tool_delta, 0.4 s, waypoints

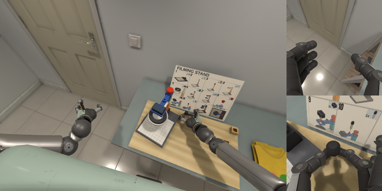R 288 815 440, -14 57 81, 99 1 17, 10, tips 0 -15 144, 23 86 142, 0 12 146, -23 85 143. L -306 677 412, -20 57 79, 97 -1 25, 69, tips 0 44 145, 23 -43 147, 0 -43 147, -23 -43 146. Base. Camera 1633, 0 80 59, 100 0 0

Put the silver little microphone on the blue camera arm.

R551484466500500500490t500515494i500497501m500479489r500505497 L500500500500500500501t500501500i500500500m500500500r500500500 B500500500
